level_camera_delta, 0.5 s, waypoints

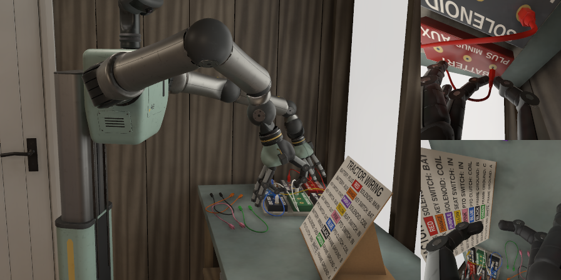R 225 372 1219, 38 93 2, -92 38 -13, 23, tips 0 -21 129, 23 102 129, 0 19 131, -23 102 129. L 446 526 1977, 37 93 4, -28 7 96, 4, tips 0 12 144, 23 -78 145, 0 -9 146, -23 -78 145. Base. Camera 606, 0 19 98, 100 -1 0

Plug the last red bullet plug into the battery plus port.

R500500500500500500501t500500500i500500500m500500500r500500500 L500510499500500497496t500473484i500500500m500539472r500499500 B500500500
